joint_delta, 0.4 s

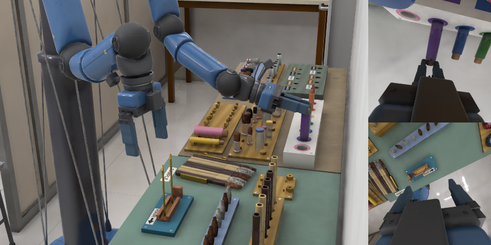R joints 23 19 99 3 -112 -22, 520 -390 200, 12 0 -99, 0 -100 0, 94. L joints -21 12 66 -83 -37 -88, 671 133 132, 93 29 -24, -30 95 0, 20. Torso joints 832. Base. Camera 1201 -1242 704, -52 76 -39, 83 56 -2

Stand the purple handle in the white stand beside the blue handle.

L501513444443504571480 B500500500
